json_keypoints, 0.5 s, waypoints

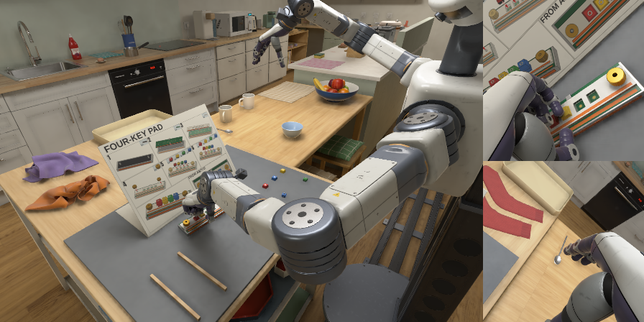R 614 -109 402, 0 0 -100, 100 0 0, 96, tips 15 -12 123, 21 106 124, 4 106 125, -13 107 122, -28 104 102. L 562 379 34, 1 0 -100, -97 22 -1, 8, tips 18 -30 106, 18 -63 106, 6 -43 74, -10 -40 66, -22 -39 60. Base. Camera 99 828 633, 49 -70 -53, -83 -56 -3
{"right": {"points": [614.3, -109.1, 522.2, 556.4, -108.9, 402.1, 672.4, -108.9, 402.3], "thumb": [14.9, -12.0, 123.1], "index": [21.1, 105.6, 124.2], "middle": [3.9, 106.3, 125.3], "ring": [-12.5, 106.7, 121.6], "little": [-28.2, 104.4, 102.2]}, "left": {"points": [560.5, 378.9, 154.2, 548.6, 381.7, 34.1, 575.5, 375.5, 34.4], "thumb": [17.9, -30.4, 106.4], "index": [18.1, -62.6, 105.7], "middle": [6.3, -43.4, 74.0], "ring": [-10.1, -40.4, 66.1], "little": [-21.7, -39.5, 59.6]}, "base": [0.0, 0.0, 0.000]}

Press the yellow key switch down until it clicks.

{"right": {"points": [615.5, -107.9, 521.6, 557.5, -107.9, 401.6, 673.5, -107.9, 401.6]}, "left": {"points": [559.8, 379.9, 138.2, 545.7, 383.2, 18.2, 573.4, 376.8, 18.1], "thumb": [17.9, -29.7, 106.9], "index": [17.3, -64.4, 111.6], "middle": [6.3, -43.5, 74.2], "ring": [-10.2, -40.4, 65.6], "little": [-21.4, -39.5, 59.4]}}
